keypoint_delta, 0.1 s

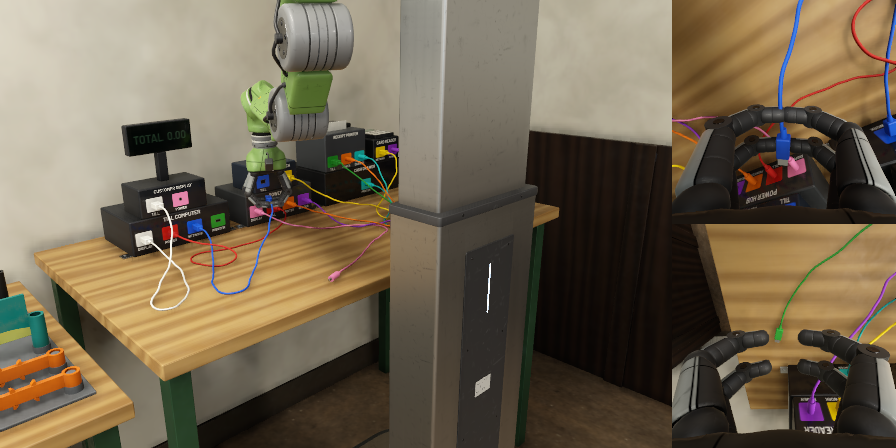R 299 332 1741, 0 100 0, -75 0 -66, 28, tips 19 -22 131, 18 22 131, -18 22 131, -18 -22 131. L -170 391 1347, 1 100 2, -98 1 -18, 0, tips 19 4 129, 18 -5 129, -18 -12 128, -18 11 127. Base. Camera 477, -1 31 95, 100 2 0

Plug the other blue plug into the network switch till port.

R500500500502500504496500498t500500500i500501500m500500500r500500500 L525481531507501496503500508t500477478i500534463m500536467r500465468 B500500500
